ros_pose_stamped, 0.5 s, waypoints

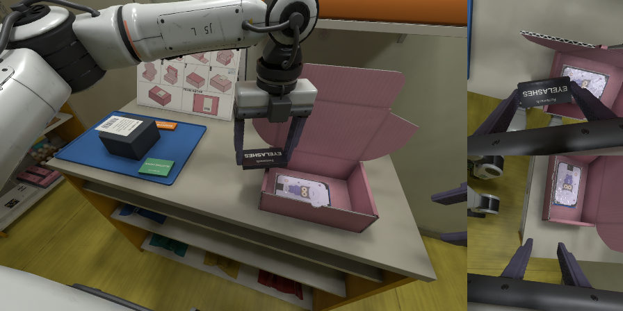R 368 -256 950, 25 18 -95, 97 0 25, 50. L 453 41 916, 0 1 -100, 38 -92 -1, 99. Base. Head 16 45. Camera 148 22 1218, 68 20 -71, 28 -96 0
right_pose: {position: {x: 0.3683, y: -0.2563, z: 0.9502}, orientation: {x: 0.692, y: 0.705, z: 0.153, w: 0.028}}
right_gripper: {position: 0.0498}
left_pose: {position: {x: 0.4533, y: 0.0408, z: 0.9164}, orientation: {x: -0.981, y: -0.195, z: 0.001, w: 0.005}}
left_gripper: {position: 0.0986}
base: {forward: 0.0000, left: 0.0000, turn_left: 0.000}
head: {pan: 0.281, tilt: 0.787}

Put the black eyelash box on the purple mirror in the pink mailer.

right_pose: {position: {x: 0.3682, y: -0.2561, z: 0.9504}, orientation: {x: 0.691, y: 0.705, z: 0.154, w: 0.027}}
left_pose: {position: {x: 0.4598, y: -0.0810, z: 0.9108}, orientation: {x: -1.000, y: -0.010, z: 0.000, w: 0.001}}
left_gripper: {position: 0.0962}
base: {forward: 0.0000, left: 0.0001, turn_left: 0.000}
head: {pan: 0.278, tilt: 0.786}
